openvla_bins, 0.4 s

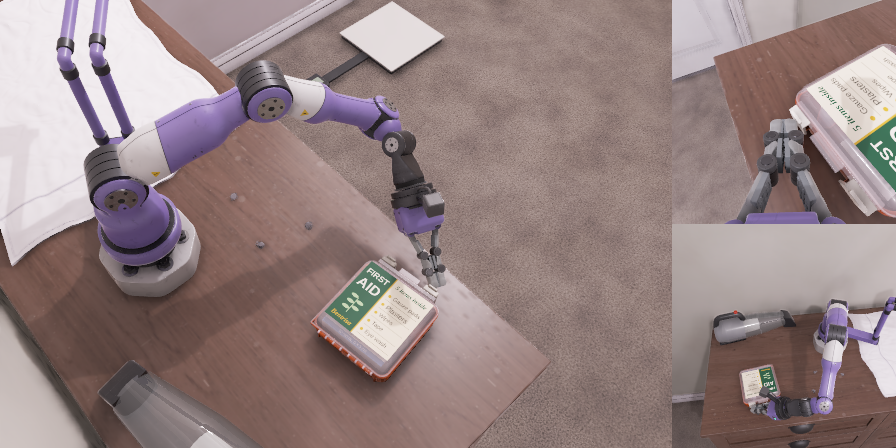R 150 81 919, 27 96 5, -94 27 -18, 0. Camera 861, 0 -55 -84

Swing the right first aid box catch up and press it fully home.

126 119 113 131 127 128 0
